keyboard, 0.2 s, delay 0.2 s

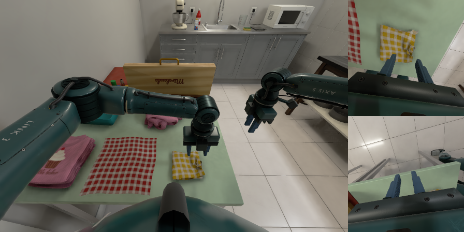R 310 407 373, 0 100 0, -1 0 -100, 28. L 86 443 277, 1 100 0, 100 -1 -1, 50. Base. Head 0 43. Camera 1348, 0 68 73, 100 0 0

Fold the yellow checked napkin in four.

L> a16 f24 s3
